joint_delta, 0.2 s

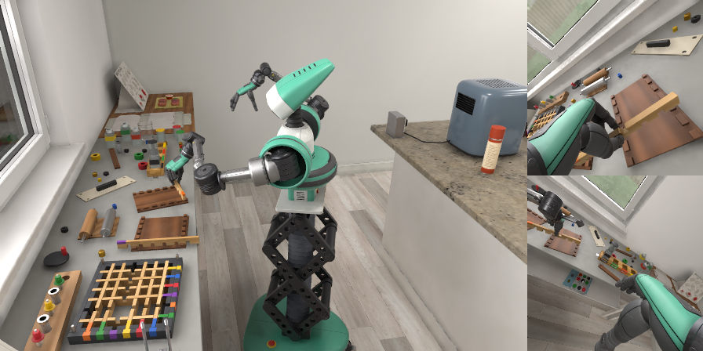R joints 108 106 -65 123 -77 89 -169, 319 -400 331, 1 1 -100, 98 17 1, 96, tips 15 -12 123, 21 106 124, 4 106 125, -13 107 122, -28 104 102. L joints 75 8 -75 79 33 -106 98, 549 0 98, 1 1 -100, -78 -63 -1, 0, tips 15 -35 124, 16 -57 126, 7 -45 63, -10 -42 56, -22 -42 51. Torso joints 341. Base. Camera -175 1567 962, 18 -88 -44, -98 -20 -1

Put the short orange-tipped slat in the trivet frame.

R499502498501499498498500 L498609501596536465545499t501490497i502510496m500500500r499500500l500500500 T501 B500500500
